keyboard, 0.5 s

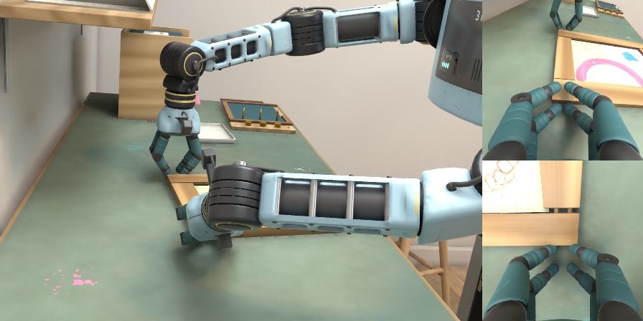R -96 378 1055, -1 100 1, -96 0 -29, 12, tips 18 -14 131, 19 15 131, -19 14 131, -19 -14 131. L -19 368 788, -18 55 82, 94 -14 30, 4, tips 19 10 131, 19 -10 131, -19 -9 130, -19 10 130. Base. Camera 396, 3 31 95, 99 -10 0

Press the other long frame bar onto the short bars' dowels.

R> d2 s5 x1 thumb 0 0 1 index 0 -2 -1 L> w3 x1 middle 0 -3 1 ring 0 0 1
